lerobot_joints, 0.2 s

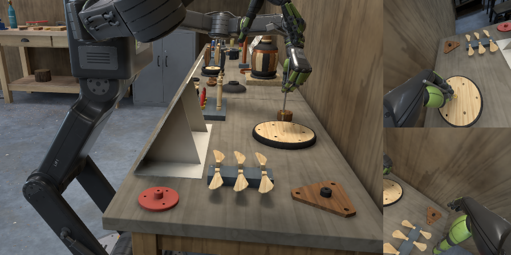R joints 98 54 -66 120 -104 98 -118, 448 -204 375, 0 0 -100, 100 0 0, 96, tips 15 -12 123, 21 106 124, 4 106 125, -13 107 122, -28 104 102. L joints 76 32 -71 68 98 -77 -28, 554 140 174, -25 5 -97, -43 89 16, 0, tips 16 -43 124, 24 -50 125, 6 -48 125, -10 -41 61, -22 -40 55. Torso joints 454. Base. Camera 373 -1008 464, -11 93 -36, 99 12 1
{"right_j1.pos": 98.2, "right_j2.pos": 54.0, "right_j3.pos": -66.2, "right_j4.pos": 120.2, "right_j5.pos": -104.4, "right_j6.pos": 98.1, "right_j7.pos": -118.3, "right_grip.pos": 100, "right_thumb_x.pos": 14.9, "right_thumb_y.pos": -12.0, "right_thumb_z.pos": 123.1, "right_index_x.pos": 21.1, "right_index_y.pos": 105.6, "right_index_z.pos": 124.2, "right_middle_x.pos": 3.9, "right_middle_y.pos": 106.3, "right_middle_z.pos": 125.3, "right_ring_x.pos": -12.6, "right_ring_y.pos": 106.7, "right_ring_z.pos": 121.6, "right_little_x.pos": -28.2, "right_little_y.pos": 104.4, "right_little_z.pos": 102.2, "left_j1.pos": 76.3, "left_j2.pos": 32.4, "left_j3.pos": -71.3, "left_j4.pos": 67.9, "left_j5.pos": 98.2, "left_j6.pos": -76.7, "left_j7.pos": -28.0, "left_grip.pos": 0, "left_thumb_x.pos": 15.9, "left_thumb_y.pos": -42.7, "left_thumb_z.pos": 124.3, "left_index_x.pos": 24.3, "left_index_y.pos": -50.2, "left_index_z.pos": 125.3, "left_middle_x.pos": 6.0, "left_middle_y.pos": -48.2, "left_middle_z.pos": 124.8, "left_ring_x.pos": -9.6, "left_ring_y.pos": -41.4, "left_ring_z.pos": 61.0, "left_little_x.pos": -21.7, "left_little_y.pos": -40.2, "left_little_z.pos": 55.1, "t1.pos": 454.4, "forward.pos": 0.0, "left.pos": 0.0, "turn_left.pos": 0.0}

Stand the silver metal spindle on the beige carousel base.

{"right_j1.pos": 98.2, "right_j2.pos": 54.1, "right_j3.pos": -66.2, "right_j4.pos": 120.3, "right_j5.pos": -104.4, "right_j6.pos": 98.1, "right_j7.pos": -118.2, "right_grip.pos": 100, "right_thumb_x.pos": 14.9, "right_thumb_y.pos": -12.0, "right_thumb_z.pos": 123.1, "right_index_x.pos": 21.1, "right_index_y.pos": 105.6, "right_index_z.pos": 124.3, "right_middle_x.pos": 3.9, "right_middle_y.pos": 106.3, "right_middle_z.pos": 125.3, "right_ring_x.pos": -12.6, "right_ring_y.pos": 106.7, "right_ring_z.pos": 121.6, "right_little_x.pos": -28.2, "right_little_y.pos": 104.3, "right_little_z.pos": 102.2, "left_j1.pos": 75.1, "left_j2.pos": 30.4, "left_j3.pos": -71.9, "left_j4.pos": 66.2, "left_j5.pos": 96.4, "left_j6.pos": -74.3, "left_j7.pos": -27.0, "left_grip.pos": 0, "left_thumb_x.pos": 15.5, "left_thumb_y.pos": -46.4, "left_thumb_z.pos": 123.0, "left_index_x.pos": 23.4, "left_index_y.pos": -47.8, "left_index_z.pos": 124.4, "left_middle_x.pos": 6.0, "left_middle_y.pos": -47.2, "left_middle_z.pos": 124.3, "left_ring_x.pos": -9.7, "left_ring_y.pos": -41.5, "left_ring_z.pos": 61.0, "left_little_x.pos": -21.5, "left_little_y.pos": -40.3, "left_little_z.pos": 55.0, "t1.pos": 455.1, "forward.pos": 0.1, "left.pos": 0.0, "turn_left.pos": 0.0}
